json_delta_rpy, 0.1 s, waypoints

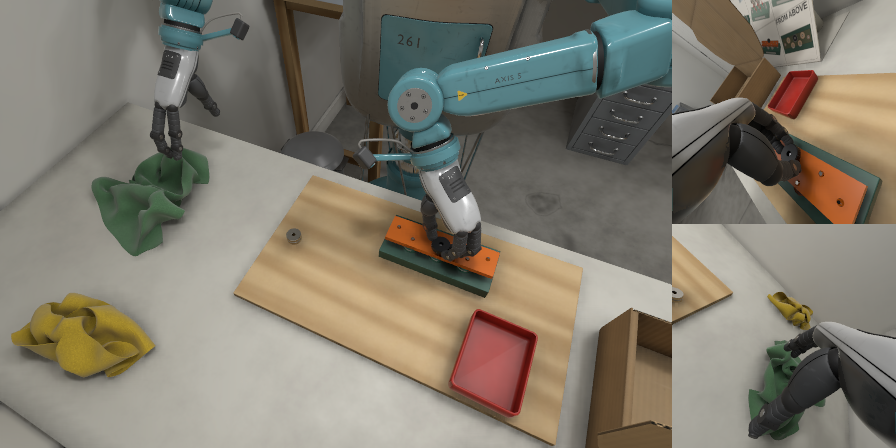R 419 -374 129, 0 0 -100, 98 -18 0, 96, tips 15 -12 123, 21 106 124, 4 106 125. L 516 77 79, 0 0 -100, -62 -78 0, 20, tips 14 -29 124, 21 -65 125, 4 -64 124. Base. Camera 852 29 592, -53 -19 -83, -27 96 -5

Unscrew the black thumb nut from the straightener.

{"right": {"position": {"x": 0.9, "y": 0.5, "z": 0.0}, "rotation": {"roll": 0.0, "pitch": 0.0, "yaw": 0.8}}, "left": {"position": {"x": 0.3, "y": 0.7, "z": -0.1}, "rotation": {"roll": 0.1, "pitch": 0.1, "yaw": 33.0}, "grip": 0.06, "thumb": {"thumb_x": 4.0, "thumb_y": -14.0, "thumb_z": -3.0}, "index": {"index_x": -0.5, "index_y": 9.2, "index_z": -2.8}, "middle": {"middle_x": 0.6, "middle_y": 2.7, "middle_z": -0.9}}}
